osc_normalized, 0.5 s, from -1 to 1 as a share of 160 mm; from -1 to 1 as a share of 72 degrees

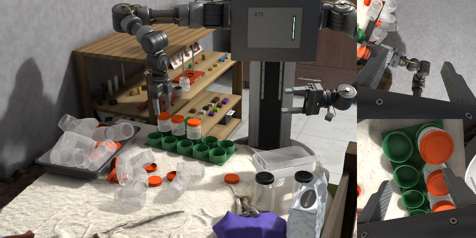R 336 -440 158, -1 3 -100, -95 32 2, 74. L 468 54 268, 26 -97 0, 22 6 97, 76. Base. Camera 1963 1 923, -88 -20 -44, -20 98 -5

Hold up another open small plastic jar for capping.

[0.504, 0.196, -0.092, 0.026, 0.009, -0.281, -0.35, 0.000, 0.000, 0.000, 0.000, 0.000, 0.000, -0.38, 0.000, 0.000, 0.000]
